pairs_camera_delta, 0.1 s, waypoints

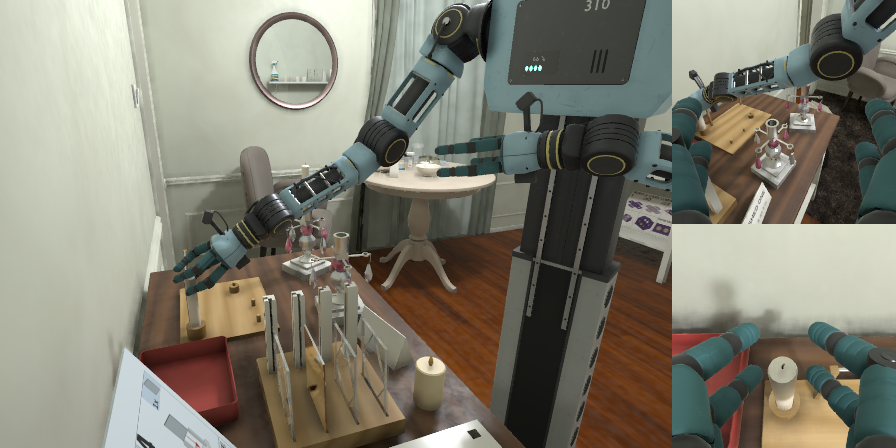R -307 111 832, -80 59 -11, -34 -30 89, 34, tips 19 -25 131, 19 25 132, -19 25 131, -19 -25 131. L 223 -120 722, -74 -5 67, 66 -24 71, 112, tips 19 66 131, 19 -66 131, -19 -66 131, -19 66 131. Base. Camera 1306, 0 -95 -32

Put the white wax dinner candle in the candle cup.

R: position x=+0 y=+0 z=+0 rotation rx=+0.5 ry=+0.5 rz=-0.3 grip=-1 index index_x=+0 index_y=+0 index_z=+0 middle middle_x=+0 middle_y=+0 middle_z=+0 ring ring_x=+0 ring_y=+0 ring_z=+0 | L: position x=+1 y=+0 z=+0 rotation rx=+0.0 ry=+0.2 rz=-0.2 thumb thumb_x=+0 thumb_y=+0 thumb_z=+0 index index_x=+0 index_y=+0 index_z=+0 middle middle_x=+0 middle_y=+1 middle_z=+0 ring ring_x=+0 ring_y=+0 ring_z=+0 | base forward=+0 left=+0 turn_left=+0.0
